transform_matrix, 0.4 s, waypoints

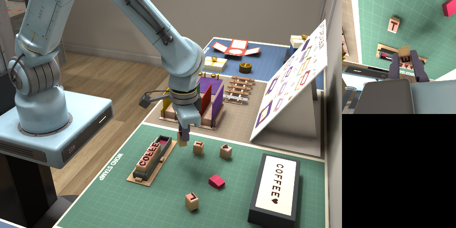R 534 -36 85, 1 0 -100, 56 -83 0, 23. Camera 761 -715 563, -31 80 -52, 93 36 0
matrix: 0.825 0.565 0.008 0.534 0.565 -0.825 0.002 -0.036 0.008 0.003 -1.000 0.085; gripper: 0.023

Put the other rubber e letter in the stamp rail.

matrix: 0.210 0.978 0.003 0.484 0.978 -0.210 0.004 -0.035 0.004 0.002 -1.000 0.081; gripper: 0.000
